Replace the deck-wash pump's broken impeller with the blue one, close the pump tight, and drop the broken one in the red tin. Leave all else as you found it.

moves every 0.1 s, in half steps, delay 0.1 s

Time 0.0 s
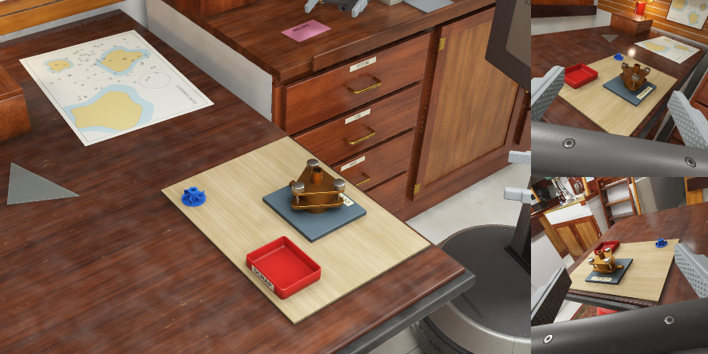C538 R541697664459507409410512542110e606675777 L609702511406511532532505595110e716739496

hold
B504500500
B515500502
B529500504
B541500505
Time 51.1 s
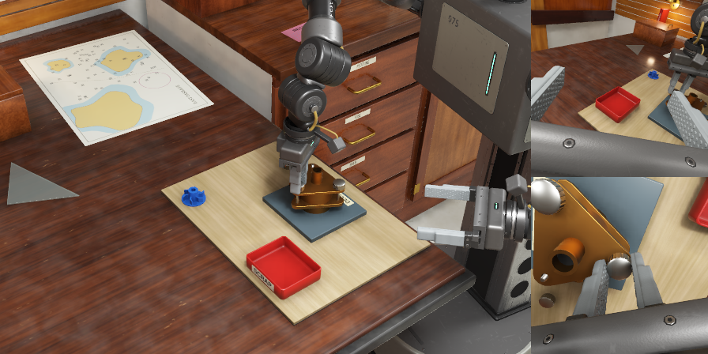C538 R519743553500600500470500405025e530647611 L567702486404511527528505596110e675739476

R499498501500480500500
R499498501500568500500
R500498500500610500500
R500502500500618500500
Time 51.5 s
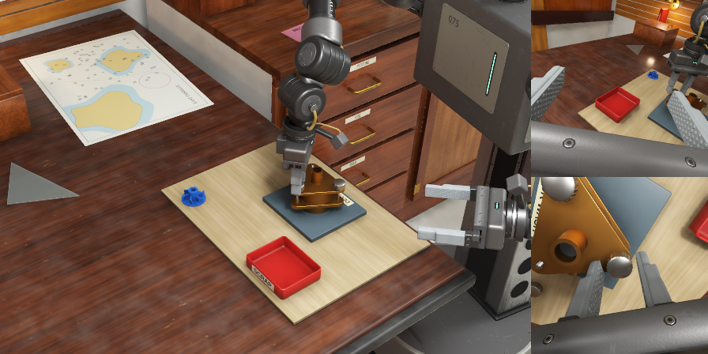C538 R519743553500600500467500406035e530647611 L567702486404511527528505596110e675739476

R500500500500620500500
R501500501500620500500
R501500501500620500500
R499500501500620500500
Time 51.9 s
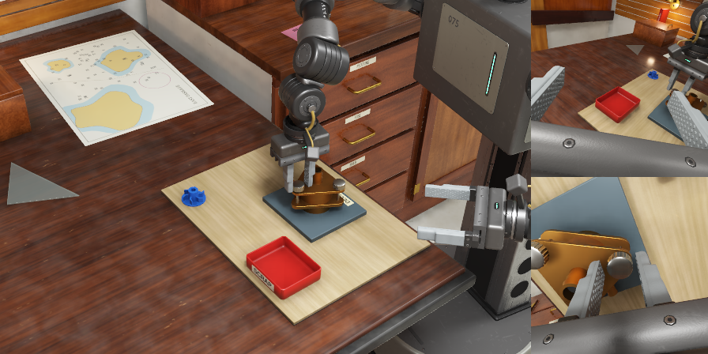C538 R519743553500600500406500467035e526653612 L567702486404511527528505596110e675739476

R500500500500620500500e494514500
R500500500501618499500e501500499
R500500500501618499500e503496497
R500500500500618500500e501498499
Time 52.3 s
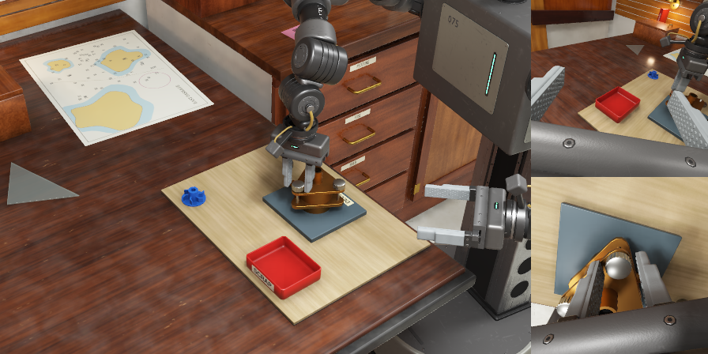C538 R519743553500600500415500552035e524656613 L567702486404511527528505596110e675739476

R500500500500620500500e501498499
R500498500500618500500e501498499
R501498501500620500500e499504499
R501500501500618500500e500502500
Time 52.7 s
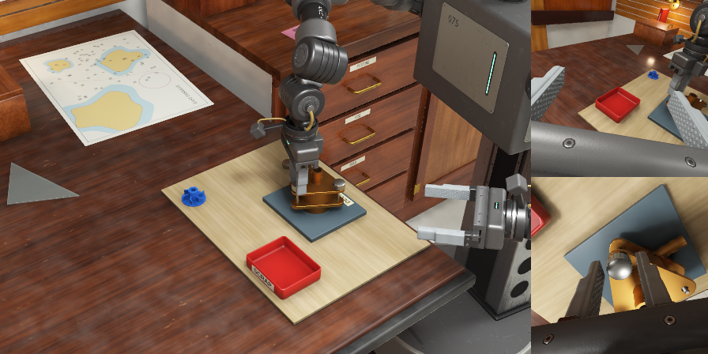C538 R519743553500600500486500599035e524656613 L567702486404511527528505596110e675739476

R500500500501620499500e501500499
R500500500501618499500e500502500
R500500500500620500500e500500500
R499500501500618500500e501498499
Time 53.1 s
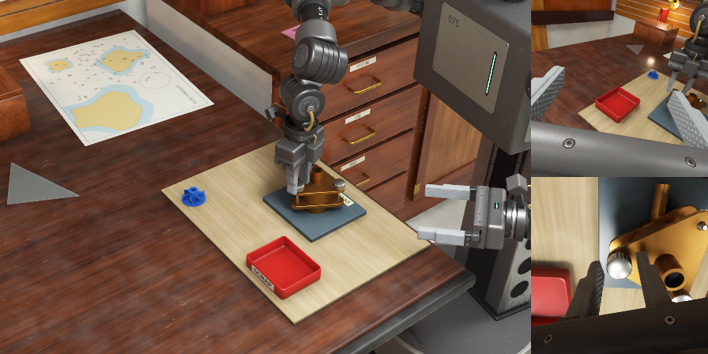C538 R519743553500600500568500573035e524657612 L567702486404511527528505596110e675739476

R500500500500618500500e500500500
R501500501500618500500e500500500
R500500500500618500500e501496501
R500500500499618499500e497504500
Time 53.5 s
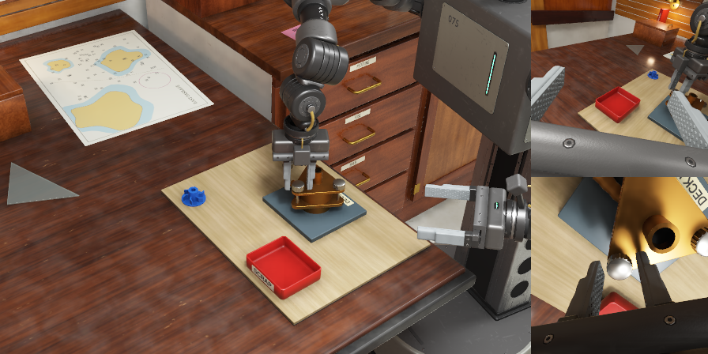C538 R519743553500600500600500493035e524656612 L567702486404511527528505596110e675739476

R500500500499620499500e497506500
R499500501501612499500
R499498501501568499500e499506499
R500500500500524500500
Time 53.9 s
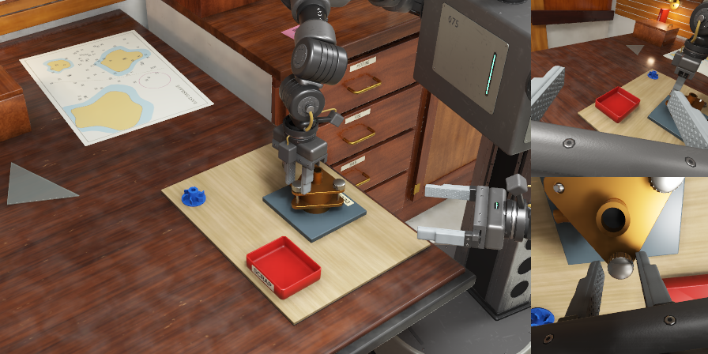C538 R519743553500600500563500422035e524658613 L567702486404511527528505596110e675739476

R501500501
hold
R500500500500492500480
R500500500500452500500
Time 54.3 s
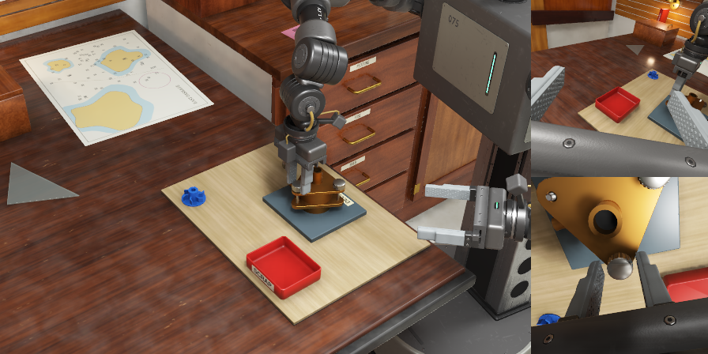C538 R519743553500600500560500420035e524658612 L567702486404511527528505596110e675739476

R500500500500406500500
R499498501500384500500e514470499
R500498500500382500500
R500498500499380501500
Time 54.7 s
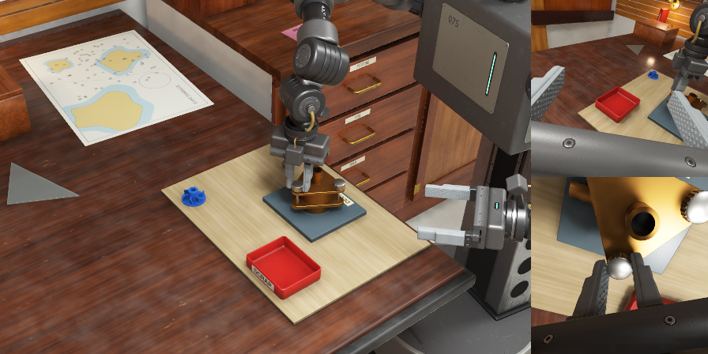C538 R519743553500600500597500476025e525654612 L567702486404511527528505596110e675739476

R501498501500382500500e517468499
R500498503500382500500
R500498503500382500500e511482497
R500498503500382500500e504494498
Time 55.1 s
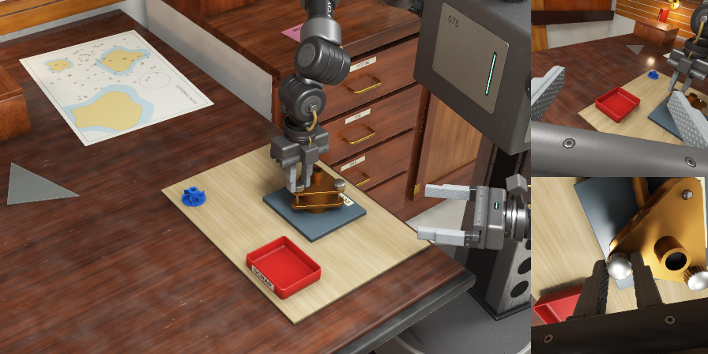C538 R519743553500600500580500559025e529648611 L567702486404511527528505596110e675739476

R499498501499380501500e500500500
R499498501499382501500e501498501
R499498501499382501500e500496503
R500498500499380501500e499500501
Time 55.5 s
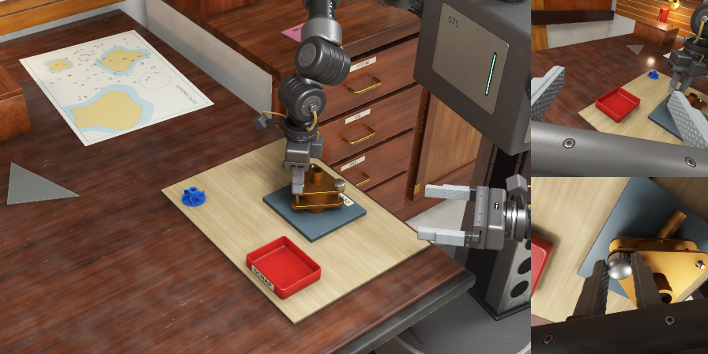C538 R519743553500600500505500600025e530648611 L567702486404511527528505596110e675739476

R500498500499380501500e496502502
R500498500499382501500e497500503
R500498503499384499500e499498501
R500498503499384499500e500496503
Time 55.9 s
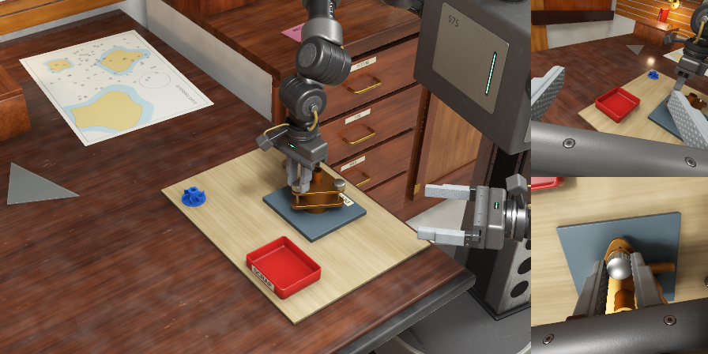C538 R519743553500600500425500567025e529648611 L567702486404511527528505596110e675739476

R500498503500380500500e499500501
R500498503500380500500e499502501
R500498503500382500500e500498500
R501498501500382500500e501496501
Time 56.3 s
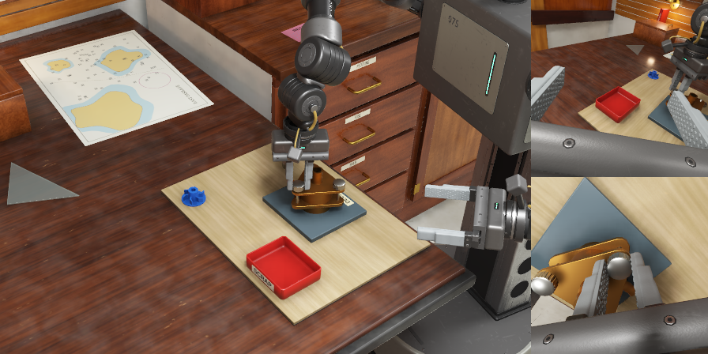C538 R519743553500600500401500484025e529648611 L567702486404511527528505596110e675739476

R500498500500382500500e501500499
R501498501500382500500e499502501
R501498501500380500500
R501498501500382500500
